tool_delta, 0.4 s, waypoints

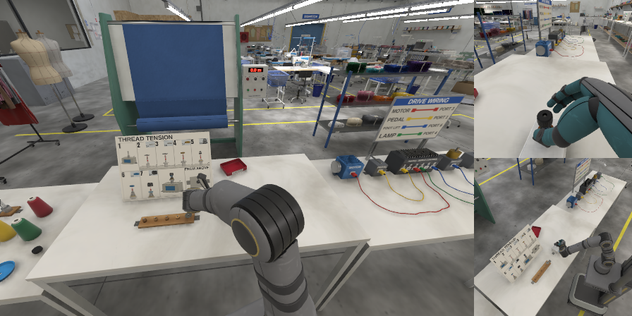R -23 525 501, 0 71 70, 100 0 1, 37, tips 13 15 105, 18 65 105, 4 65 105. Base. Camera 636, 0 57 82, 100 0 0

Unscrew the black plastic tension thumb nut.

R501501504500500500501t500499500i500501500m500500500 B500500500
